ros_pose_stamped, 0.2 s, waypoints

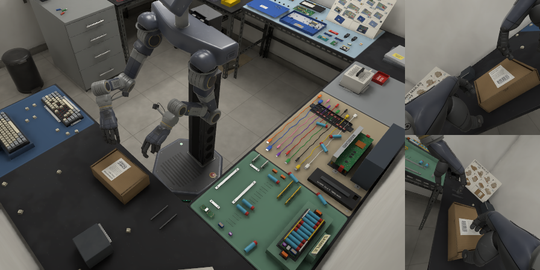R 480 61 948, 4 15 -99, 38 91 16, 52, tips 15 15 124, 21 80 125, 4 83 125, -13 82 122, -27 83 109. L 399 236 946, 27 5 -96, -95 -17 -28, 52, tips 15 -14 125, 24 -80 126, 7 -80 126, -10 -40 66, -21 -39 60. Base. Camera 815 1048 2075, -44 -49 -75, -77 64 3
right_pose: {position: {x: 0.4795, y: 0.0615, z: 0.9483}, orientation: {x: 0.195, y: 0.978, z: 0.080, w: 0.005}}
right_gripper: {position: 0.0519}
right_thumb: {thumb_x: 0.0150, thumb_y: 0.0147, thumb_z: 0.1245}
right_index: {index_x: 0.0210, index_y: 0.0804, index_z: 0.1252}
right_middle: {middle_x: 0.0036, middle_y: 0.0826, middle_z: 0.1251}
right_ring: {ring_x: -0.0126, ring_y: 0.0816, ring_z: 0.1219}
right_little: {little_x: -0.0273, little_y: 0.0831, little_z: 0.1093}
left_pose: {position: {x: 0.3992, y: 0.2365, z: 0.9461}, orientation: {x: -0.761, y: 0.633, z: -0.089, w: 0.107}}
left_gripper: {position: 0.0515}
left_thumb: {thumb_x: 0.0148, thumb_y: -0.0136, thumb_z: 0.1247}
left_index: {index_x: 0.0238, index_y: -0.0798, index_z: 0.1255}
left_middle: {middle_x: 0.0066, middle_y: -0.0804, middle_z: 0.1258}
left_ring: {ring_x: -0.0098, ring_y: -0.0402, ring_z: 0.0660}
left_little: {little_x: -0.0213, little_y: -0.0392, little_z: 0.0596}
base: {forward: 0.0000, left: 0.0000, turn_left: 0.000}

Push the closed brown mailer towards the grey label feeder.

right_pose: {position: {x: 0.4885, y: 0.0778, z: 0.9385}, orientation: {x: 0.175, y: 0.983, z: 0.060, w: -0.007}}
right_gripper: {position: 0.0474}
right_thumb: {thumb_x: 0.0150, thumb_y: 0.0172, thumb_z: 0.1245}
right_index: {index_x: 0.0210, index_y: 0.0782, index_z: 0.1252}
right_middle: {middle_x: 0.0036, middle_y: 0.0798, middle_z: 0.1250}
right_ring: {ring_x: -0.0126, ring_y: 0.0773, ring_z: 0.1220}
right_little: {little_x: -0.0272, little_y: 0.0793, little_z: 0.1094}
left_pose: {position: {x: 0.3990, y: 0.2365, z: 0.9461}, orientation: {x: -0.761, y: 0.633, z: -0.089, w: 0.107}}
left_thumb: {thumb_x: 0.0150, thumb_y: -0.0133, thumb_z: 0.1248}
left_index: {index_x: 0.0238, index_y: -0.0800, index_z: 0.1255}
left_middle: {middle_x: 0.0066, middle_y: -0.0804, middle_z: 0.1257}
left_ring: {ring_x: -0.0099, ring_y: -0.0403, ring_z: 0.0653}
left_little: {little_x: -0.0214, little_y: -0.0396, little_z: 0.0590}
base: {forward: 0.0001, left: 0.0001, turn_left: 0.000}
